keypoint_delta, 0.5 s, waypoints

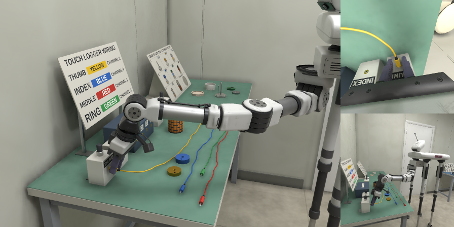R -178 510 870, -34 93 10, -30 -1 -96, 26. Base. Camera 563, 0 35 94, 100 1 0

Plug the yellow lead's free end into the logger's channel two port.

R542437524515499515499500522 B500500500
